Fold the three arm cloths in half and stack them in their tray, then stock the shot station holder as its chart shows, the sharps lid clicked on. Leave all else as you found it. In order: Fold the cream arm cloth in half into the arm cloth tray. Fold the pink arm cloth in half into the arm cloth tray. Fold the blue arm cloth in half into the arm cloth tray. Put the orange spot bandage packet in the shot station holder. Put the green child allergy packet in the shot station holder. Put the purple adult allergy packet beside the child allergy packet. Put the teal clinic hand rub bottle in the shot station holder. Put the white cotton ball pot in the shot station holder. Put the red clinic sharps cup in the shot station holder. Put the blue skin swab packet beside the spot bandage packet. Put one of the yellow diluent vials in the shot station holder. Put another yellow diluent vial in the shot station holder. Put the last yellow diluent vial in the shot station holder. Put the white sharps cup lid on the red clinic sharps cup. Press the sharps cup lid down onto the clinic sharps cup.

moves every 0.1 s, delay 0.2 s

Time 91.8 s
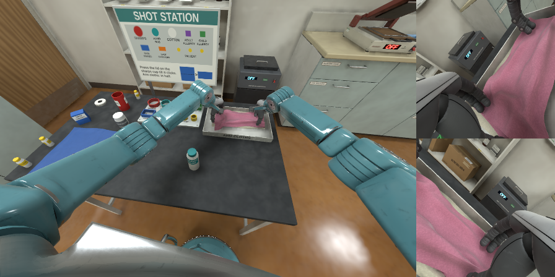C551 R557623374500600503513497599045t515517624i521577625m504577625e577568280 L507623379501600503451503413052t515487625i521420625m504420625e445580303

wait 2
R500501500 L500501500
hold
R500502500 L500502500
hold
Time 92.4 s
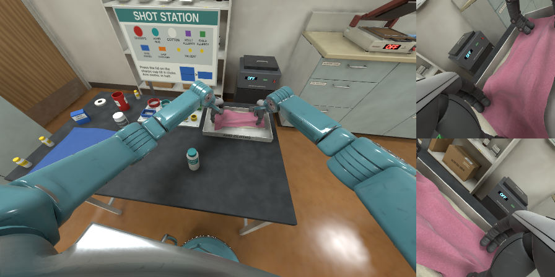C551 R557623375500600503513497599045t515517624i521577625m504577625e576568280 L507623379501600503451503413052t515487625i521420625m504420625e445580303

L500502500
R500501500
R500502500 L500502500
Lt500499500
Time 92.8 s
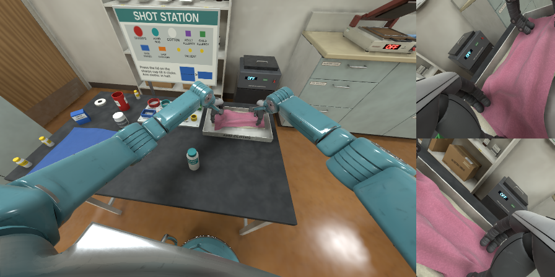C551 R557624375500600503513497599045t515517624i521577625m504577625e576568280 L507624379501600503451503413052t515487625i521420625m504420625e446580303

hold
R500501500
hold
Lm500499500
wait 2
R500501500t500497500i500502500m500503500 L500502500500499499500t500501499i500498500m500497500
R500501499 L500502499499497499500
R500501498t500494500i500503500m500504500 L499501498499497500500t500504500i500496500m500495500
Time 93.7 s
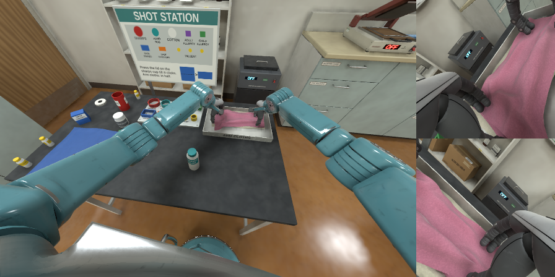C551 R557624375500600503513497599045t515517624i521577625m504577625e576568280 L507624379501600503451503413052t515487625i521420625m504419625e446580303

R500501498 L500501497500497500500
R500501498t501493500i500504500m500504500 L499501498500497500500t501506500i500496500m500494500
R500501497t501494500m500504500 L499501498500497500500t501504500
R500501497t501493500i500504500m500506500 L500502498t501505500i500496500m500494500
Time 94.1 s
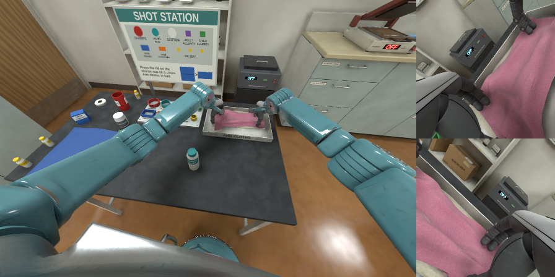C551 R557624374500600503513497599051t515513624i521580625m504580625e577568280 L507624379501600502454502411058t515489624i521417625m504416625e445581303

R499501498499500500500m500505500 L500502497500498500500t500502500
R499501498t500494500i500504500m500506500 L500501497499498500500t500504500i500496500m500494500
R499501498m500505500 L499501498499498500500m500495501
R500502498m500504500 L500501498m500497501
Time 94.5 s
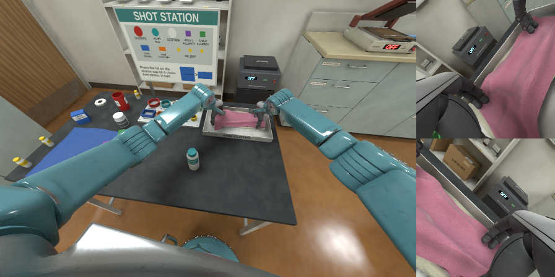C551 R557624373500600502513498599063t516507624i521585625m504586625e578569279 L506624377502600502458503409068t515494624i521412625m504410625e445582302

Rt499501500 L500502499500499501500
Rt499503500 L500502500t500499500
Rm500501500 Lt500499500m500501500
Rt500502500 L500502500499500500500
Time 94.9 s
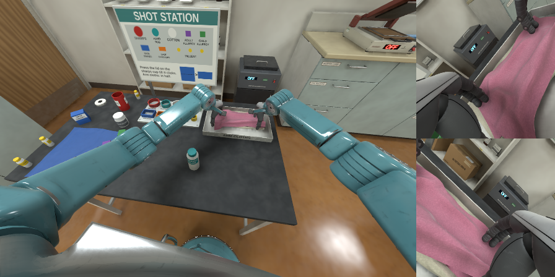C551 R557624372500600502513498599070t516503624i521587625m504590625e578569279 L506624377501600502460503408074t515497624i521410625m504407625e445583302

Rt500502500i500498500 Lm500501500
R500501499t500506500i500495500m500498500 Lm500502500
R500501497t500510500i500493500m500496500 L499501498m500502501
R500501495t500508500 L499501496m500503501
R499501494t500504500i500496500m500496500 L499502495
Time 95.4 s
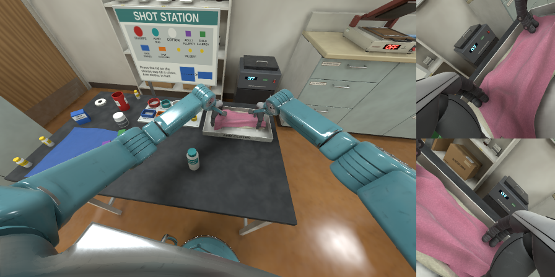C551 R557624372500600502513498599065t515507624i521586625m504590625e579569279 L506624377501600502460503408073t515497624i521410625m504407625e445583302

R499501493m500496500 L500502495m500503500
R499501493i500498500m500496500 L500502495m500503500
R499501494 L499502495
R499501494 L499502495
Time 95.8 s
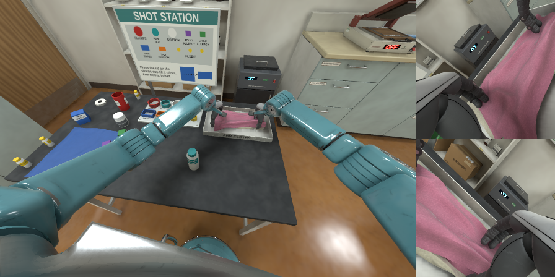C551 R557624370500600502513498599053t515514624i521580625m504585625e581570277 L506624375501600502460503408072t515497624i521410625m504408626e444584301

R499501494i500499500m500498501 L499501496
R499501493 L499501496
R499501493 L499502496m500502500
R500502494i500499500 L499502495
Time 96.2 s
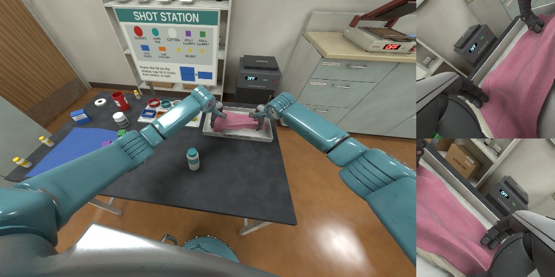C551 R556624367500600502513498599051t515514624i521579625m504583625e584571275 L506624373501600502460503408072t515497624i521410625m504410625e443585300

R499502494 L499502495
R499501493 L499501495
R499501494 L500501496
hold
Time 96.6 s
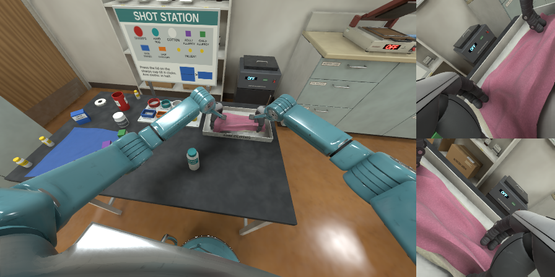C551 R556624364500600502513498599051t515514624i521579625m504582625e586572274 L505624371501600502460503408071t515497624i521410625m504410625e441586300

Lm500501500
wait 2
R500500500 L500500500
R500497500 L500497500
R500493500 L500493500
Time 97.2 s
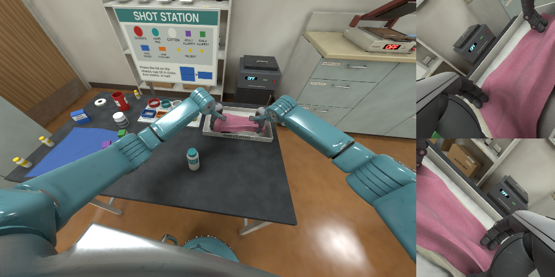C551 R556624363500600502513498599051t515514624i521579625m504582625e587573273 L505624370501600502460502408071t515497624i521410625m504410625e441587299

R500488500m500499500 L501488500m500500501
R500485500t500497500i500503500m500501500 L501484500m500499500
R500483500i500504500 L501483499500499500500t500496500i500503500m500503500
R501484498t500497500i500504500m500502500 L502485496500497500500t500495500m500501499
